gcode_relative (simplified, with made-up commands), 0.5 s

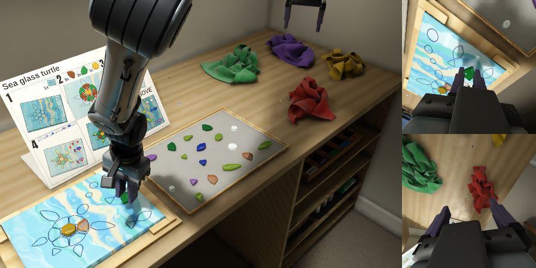R 130 -320 255, 0 0 -100, -94 -34 0, 94. L 180 462 74, 14 3 -99, -97 -21 -14, 23. Base. Camera -329 829 708, 49 -63 -61, -79 -61 -1

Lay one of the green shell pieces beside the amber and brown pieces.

T2 G91 G1 X17.0 Y108.1 Z-4.2 A0.4 B-2.5 C-14.0 S9.5
